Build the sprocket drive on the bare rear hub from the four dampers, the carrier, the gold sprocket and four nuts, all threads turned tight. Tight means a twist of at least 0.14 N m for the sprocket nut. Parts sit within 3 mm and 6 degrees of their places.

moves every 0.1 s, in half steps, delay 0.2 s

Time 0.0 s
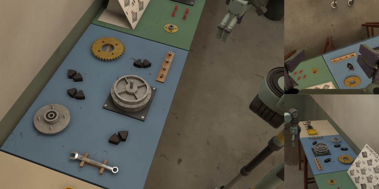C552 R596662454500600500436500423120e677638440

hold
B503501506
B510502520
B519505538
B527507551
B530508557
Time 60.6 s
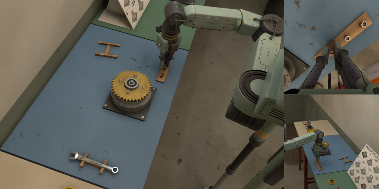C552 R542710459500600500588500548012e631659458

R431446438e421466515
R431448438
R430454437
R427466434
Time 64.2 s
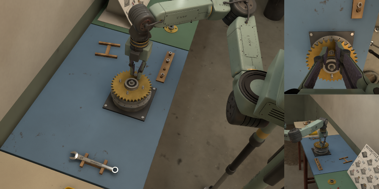C552 R513699432500600500599500486018e598648461

R496500499500404500490
R499500499500480500500e494512503
R501500501500564500500
R504500501500608500500
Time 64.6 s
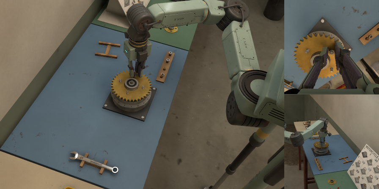C552 R512699431500600500584500553013e596653463

R504500501500616500500
R506500500501614499500
R504500499501596499510
R501500501500520500506e501498499
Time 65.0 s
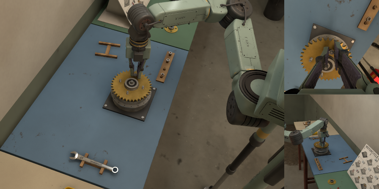C552 R513699431500600500599500483012e599645461

R499500501500436500500
R494500500500392500500
R493500499500384500500
R496500499500386500500
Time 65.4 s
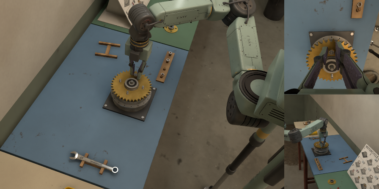C552 R513699432500600500599500485019e598648461

R497500500500406500490
R500500500500480500500e494512503
R501500501500562500500
R504500501500608500500
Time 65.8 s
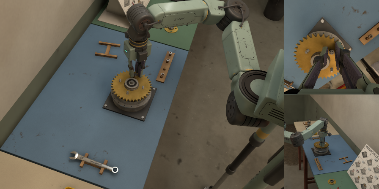C552 R512699431500600499585500553013e596653463

R506500500500618500500
R506500500501616499500
R504500499501596499510
R500500500500518500506e499498499
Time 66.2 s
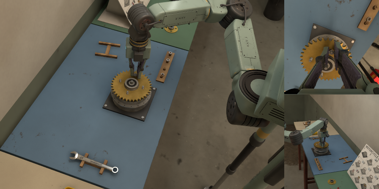C552 R513699432500600500599500483012e599645461

R497500500500436500500
R496500501500392500500
R494500500500386500500
R496500499500388500500e485540510
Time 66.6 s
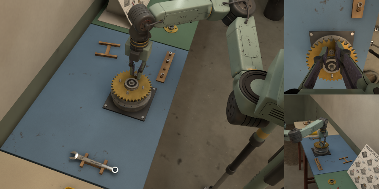C552 R513699431500600500599500486019e598648461

R496500499500402500490
R500500500500482500500
R501500501500564500500
R504500501501610499500
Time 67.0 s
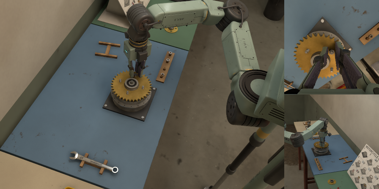C552 R512699431500600500584500554013e596653463

R506500500501618499500
R506500500500612500500e513466490
R504500499500596500510
R500500500500518500506
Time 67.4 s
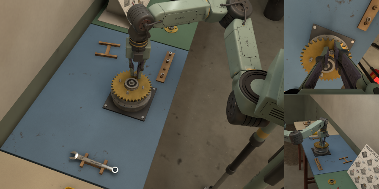C552 R513699432500600500598500482012e599645461

R497500500500436500500
R496500501500392500500
R494500500500386500500e486542511
R494500500500386500500
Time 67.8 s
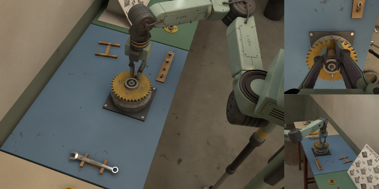C552 R513699431500600500599500485019e598648461

R496500499500406500490
R500500500500480500500
R503500500500562500500
R504500501500606500500e513470493
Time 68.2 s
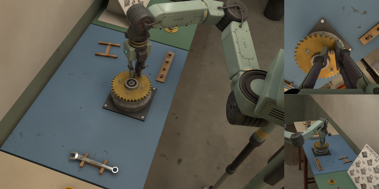C552 R512699431500600500585500553014e596653463

R506500500500616500500
R506500500500614500500
R504500499501596499510
R501500499501518499506
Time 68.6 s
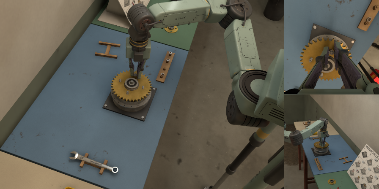C552 R513699432499600500599500483012e599646461

R497500500500436500500e492528509
R496500501499392499500
R494500500500388500500
R494500500500396500500
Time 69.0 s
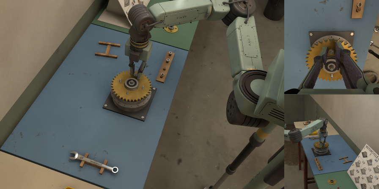C552 R513699431500600500599500485019e598648461

R496500499500416500500
R497500500500450500500
R500500500500480500500
R500500500
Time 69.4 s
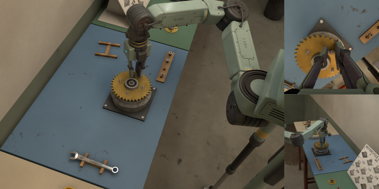C552 R512699431500600500586500551019e595653463

hold
R500500500500506500490
R501500501500538500500e506496500
R504500501500572500500
